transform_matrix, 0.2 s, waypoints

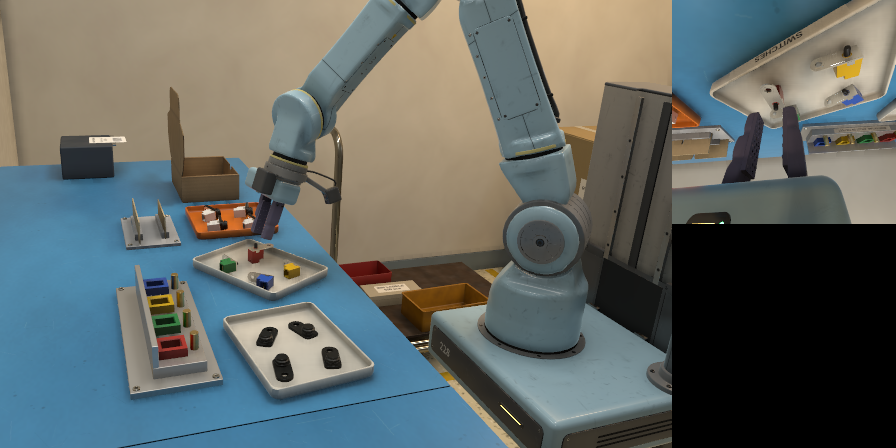R 446 -201 58, 32 9 -94, -25 97 0, 22. Camera 701 733 419, -35 -87 -34, -93 35 5
matrix: -0.913 -0.249 0.324 0.446 -0.233 0.969 0.087 -0.201 -0.335 0.004 -0.942 0.058; gripper: 0.022

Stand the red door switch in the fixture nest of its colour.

matrix: -0.908 -0.253 0.334 0.445 -0.238 0.967 0.086 -0.201 -0.345 -0.002 -0.939 0.057
